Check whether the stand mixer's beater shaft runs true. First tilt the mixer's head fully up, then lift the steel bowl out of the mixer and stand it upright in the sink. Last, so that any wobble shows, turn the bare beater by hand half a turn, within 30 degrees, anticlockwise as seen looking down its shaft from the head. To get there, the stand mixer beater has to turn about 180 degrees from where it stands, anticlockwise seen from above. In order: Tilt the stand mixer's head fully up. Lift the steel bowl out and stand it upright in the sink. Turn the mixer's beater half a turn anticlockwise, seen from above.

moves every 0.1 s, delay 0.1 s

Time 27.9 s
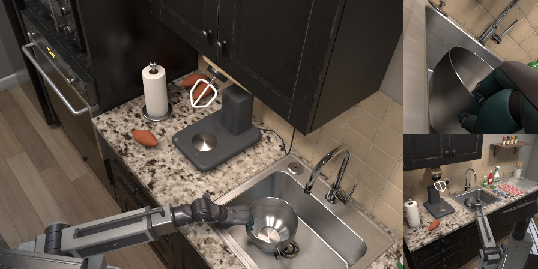C547 R543865475538592506591462515000t516541621i521559622m503551623r487554619l472562608e475834461

Rt500499500i501501500l500503500
Rm500501500r500501500
Rt500500499i500500499r500502500l500502500
Rt499499499i500501499m500502499r500502500l499505500
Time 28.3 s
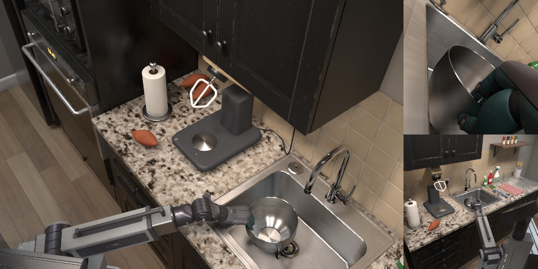C547 R544866475537593506591463515003t516539622i522561623m503553623r487555619l472564608e476834461

Rt499495500i500506500m500505500r500506500l500504500
Rt499492500i500510500m500509500r500507500l500504500
Rt499494501i499510500m500509500l502498499
Rt500497500i499504500m501505500l501498499
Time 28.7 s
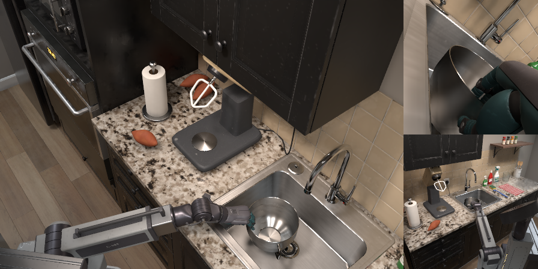C547 R543866475537593506591462515016t515533621i521569623m503560623r487562619l472569608e475834461

R500499501t500496500i500503500m501505500r500504500l501500499
R501498501t500493500i500505500m501507500r500507500l500504500
R501493501t500490500i500509500m500509500r500510500l500507500
R501484501m500508500r500508500l501507500
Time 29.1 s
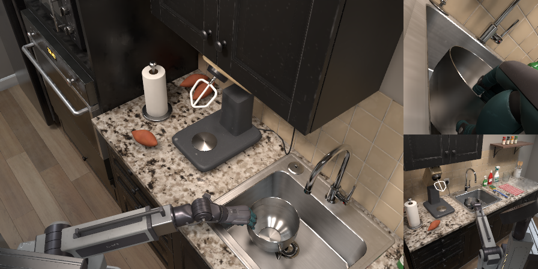C547 R544865475537593506591462515029t515528622i521575623m504568623r487568619l473571607e476833461

R500472501t500495500i500504500l500503500
R500462501i500500501l499502500
R498454503i500498500
R496449505i500497500
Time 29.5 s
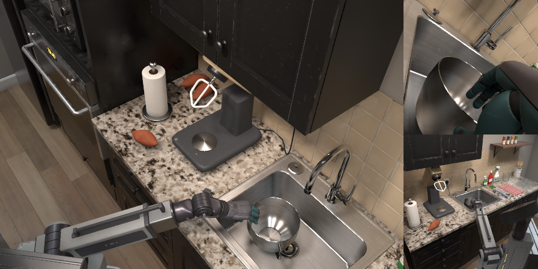C547 R544853475537593506591462515041t515521622i521580623m504574623r487574619l473576607e477821461

R490453515501499498500i500497500
R483465530501497497500i500498500
R478477542501496496500i500497500
R476484548501496496500i500497500
